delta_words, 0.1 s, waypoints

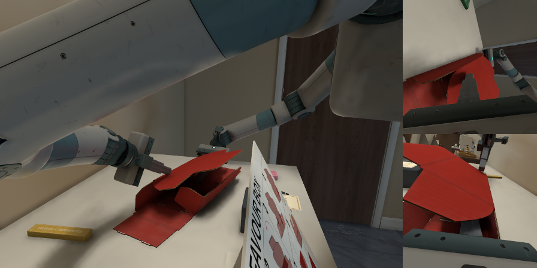R -2 374 868, -39 42 -82, -90 -1 43, 0. L -102 285 718, 46 51 73, 27 -86 43, 0. Base. Camera 393, 0 23 97, 100 -2 0

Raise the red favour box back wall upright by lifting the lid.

R right 5 down 20 near 1 tipaway 2 tipright 2 L left 7 away 5 tipnear 1 B500500499
